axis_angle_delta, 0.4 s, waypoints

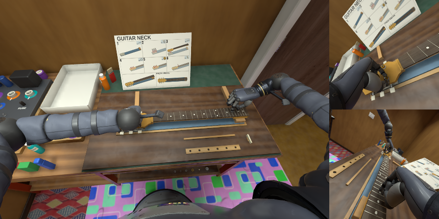R 469 -396 931, -6 34 -94, 9 94 33, 0, tips 21 44 80, 19 40 121, 6 43 75, -10 40 66, -22 39 60. L 475 54 923, 0 1 -100, -100 -3 0, 0, tips 16 -36 124, 16 -58 125, 6 -44 70, -10 -40 62, -21 -40 56. Base. Head -9 54. Camera 121 -11 1493, 58 -9 -81, -16 -99 0

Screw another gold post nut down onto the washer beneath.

right position: 0.0 0.0 -0.4; rotation: -0.28 0.96 -0.06 0.2; gripper: 0.0; thumb: 0.0 0.0 0.0; index: 0.0 0.0 0.0; middle: 0.0 0.0 0.0; ring: 0.0 0.0 0.0; little: -0.1 0.0 0.0
left position: 0.0 -0.2 -0.2; rotation: -0.01 0.01 -1.00 46.6; gripper: 0.0; thumb: 0.1 -1.1 -0.4; index: 0.2 1.0 -0.4; middle: 0.0 0.0 -0.4; ring: 0.0 0.0 -0.4; little: 0.0 0.0 -0.2
base: 0.0 0.0 0.0
